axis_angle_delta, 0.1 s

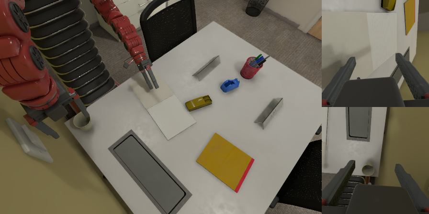R 666 -253 374, 0 0 -100, 0 -100 0, 80. L 572 140 71, 80 -14 -59, 58 -11 81, 80. Camera 958 -224 825, -32 36 -88, 69 72 4

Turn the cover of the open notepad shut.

right position: 0.0 0.0 0.0
left position: 0.0 0.0 -0.8; rotation: 0.17 0.97 0.17 0.1
